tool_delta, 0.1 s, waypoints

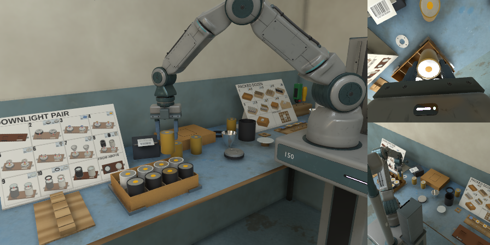R -71 310 921, 1 100 -1, 100 -1 -7, 54. Base. Camera 469, -1 27 96, 100 3 0

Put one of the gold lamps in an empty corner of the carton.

R501497540501501500490 B500500500
